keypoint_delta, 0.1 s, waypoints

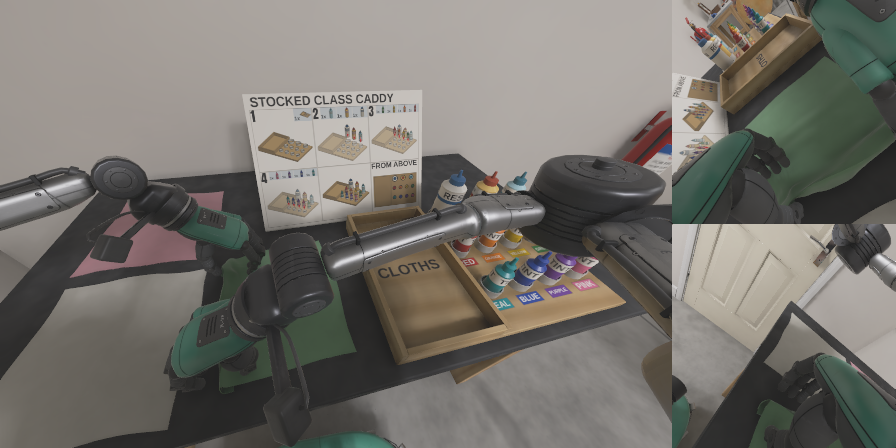R -147 370 82, -10 99 -2, -97 -10 -22, 43, tips 15 18 124, 21 76 125, 4 76 125, -12 76 122, -28 78 109. L -184 366 251, -10 99 -2, -97 -10 -22, 43, tips 15 -17 124, 21 -76 125, 4 -76 125, -12 -76 122, -27 -78 109. Base. Head -9 31. Camera 400, 2 69 72, 100 -3 0

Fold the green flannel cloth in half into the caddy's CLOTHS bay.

R499493500498499500507501501t500501500i500500500m500500500r500500500l500500500 L500494500497500499506500501t500501500i500501501m500499500r500500500l500500500 B500500500 E496501
